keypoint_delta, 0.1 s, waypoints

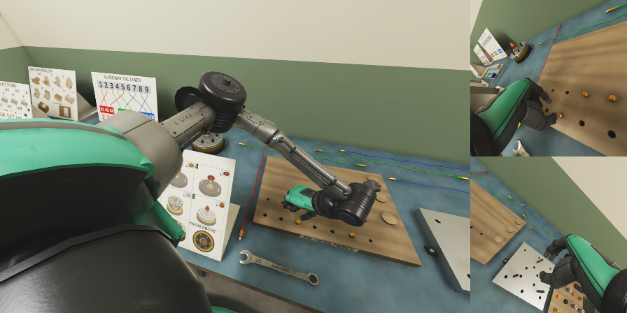R 625 249 138, 1 100 1, 24 -1 97, 31, tips 15 23 124, 24 70 125, 6 70 125, -10 40 66, -21 39 60. L 187 483 290, -1 100 1, 45 1 -90, 13, tips 15 -27 124, 15 -67 126, 6 -43 74, -10 -40 66, -22 -39 60. Base. Head 43 40. Camera 556, -1 66 75, 100 2 0

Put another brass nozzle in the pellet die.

R501500500496500496499500505t500500499r500500499l500500500 L504516489499501504503501496t500500500i500500500m500499499r500500500l500499499 B500500500 E496500
